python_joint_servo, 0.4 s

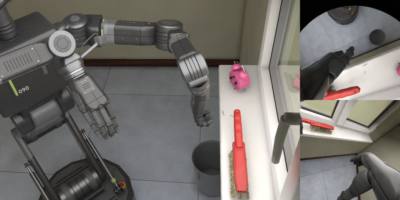R joints 124 7 -93 96 -94 87 -91, 431 73 205, 0 0 -100, 100 0 0, 96, tips 15 -12 123, 21 106 124, 4 106 125, -13 107 122, -28 104 102. L joints 83 49 -66 81 67 -107 -96, 535 416 76, 39 67 -63, 35 52 78, 0, tips 64 -95 79, 23 -81 105, 5 -84 111, -14 -79 106, -31 -69 91. Torso joints 322. Camera 1033 -142 867, -60 37 -70, 61 79 -10
right.servo_j([2.167, 0.129, -1.626, 1.671, -1.647, 1.515, -1.595])
right.gripper.move(0.096)
right.move_thumb(0.015, -0.012, 0.123)
right.move_index(0.021, 0.106, 0.124)
right.move_middle(0.004, 0.106, 0.125)
right.move_ring(-0.013, 0.107, 0.122)
right.move_little(-0.028, 0.104, 0.102)
left.servo_j([1.447, 0.850, -1.151, 1.413, 1.162, -1.874, -1.677])
left.gripper.move(0.000)
left.move_thumb(0.064, -0.095, 0.079)
left.move_index(0.023, -0.081, 0.105)
left.move_middle(0.005, -0.084, 0.111)
left.move_ring(-0.014, -0.079, 0.106)
left.move_little(-0.031, -0.069, 0.091)
torso.move(0.322)

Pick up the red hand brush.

right.servo_j([2.167, 0.128, -1.626, 1.672, -1.648, 1.514, -1.594])
left.servo_j([1.470, 0.810, -1.217, 1.395, 1.102, -1.876, -1.913])
left.move_middle(0.005, -0.085, 0.111)
